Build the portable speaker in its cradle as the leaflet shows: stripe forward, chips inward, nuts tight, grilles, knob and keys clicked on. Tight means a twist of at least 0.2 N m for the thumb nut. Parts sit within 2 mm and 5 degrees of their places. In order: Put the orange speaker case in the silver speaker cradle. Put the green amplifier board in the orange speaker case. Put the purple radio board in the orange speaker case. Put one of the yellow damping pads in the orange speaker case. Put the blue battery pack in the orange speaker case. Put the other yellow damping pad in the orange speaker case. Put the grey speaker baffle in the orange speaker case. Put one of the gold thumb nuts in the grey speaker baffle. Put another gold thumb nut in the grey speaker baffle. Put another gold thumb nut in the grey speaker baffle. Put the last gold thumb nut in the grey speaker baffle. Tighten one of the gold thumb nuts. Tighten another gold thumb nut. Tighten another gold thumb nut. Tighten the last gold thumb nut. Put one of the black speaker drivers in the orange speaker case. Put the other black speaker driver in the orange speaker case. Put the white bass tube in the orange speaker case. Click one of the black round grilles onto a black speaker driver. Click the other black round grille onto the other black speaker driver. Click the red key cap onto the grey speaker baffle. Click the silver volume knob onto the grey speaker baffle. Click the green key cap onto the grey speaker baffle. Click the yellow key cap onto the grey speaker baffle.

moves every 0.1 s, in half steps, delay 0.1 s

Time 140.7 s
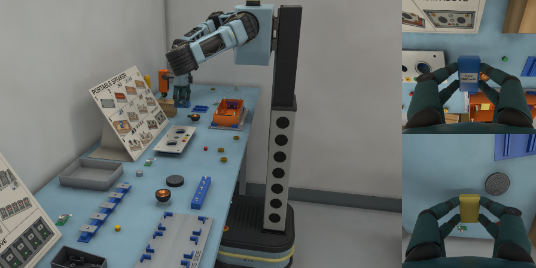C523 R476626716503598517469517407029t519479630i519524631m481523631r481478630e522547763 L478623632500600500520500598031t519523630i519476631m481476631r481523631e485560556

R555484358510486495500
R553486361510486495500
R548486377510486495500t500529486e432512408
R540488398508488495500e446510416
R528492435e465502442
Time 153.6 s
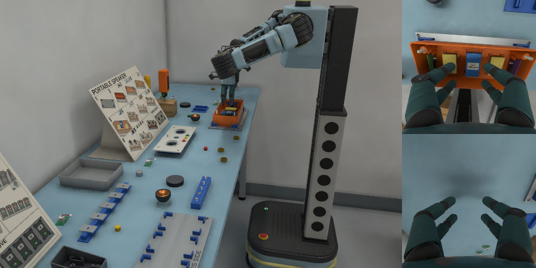C523 R540631732487599503475499403046t519469631i519531631m481531631r481469631e610544760 L530625651500600500512500599048t519532630i519468631m481468631r481532631e524568576

L410480385500430500500
L406492381498426499500
L404498379497426501500
L404498379497426501500
L404498379499426502500
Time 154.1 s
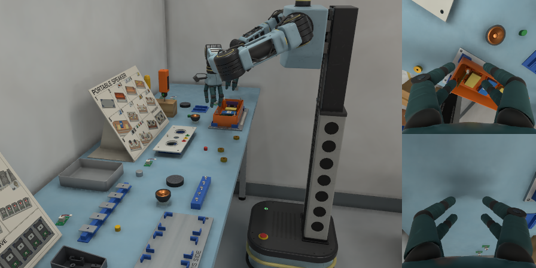C523 R540631732487599503475499403046t519469631i519531631m481531631r481469631e610544760 L511622628501600500464500593048t519532630i519468631m481468631r481532631e526564555

L404500377499424502500
L404500377499424502500
L405500378499426502500
L405500378499426502500
L404498379499426502500
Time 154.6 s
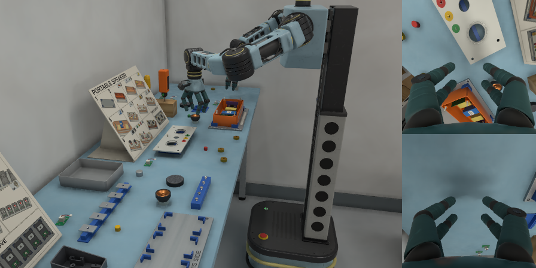C523 R540631732487599503475499403046t519469631i519531631m481531631r481469631e610544760 L492622604501600500422500563048t519532630i519468631m481468631r481532631e532561540

L407502383499428502500
L423518400499438502500
L442534425499454502500
L467534454499472502500
hold
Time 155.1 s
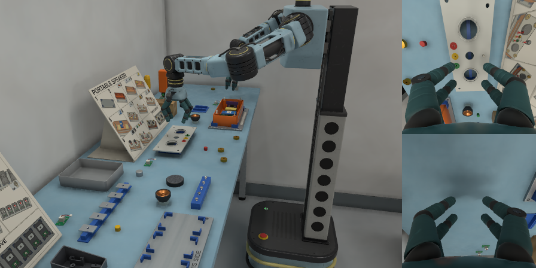C523 R540631732487599503475500403046t519469631i519531631m481531631r481469631e610544760 L475625584501600501403501524048t519532630i519468631m481468631r481532631e535560536

hold
hold
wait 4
L502498501
hold
hold
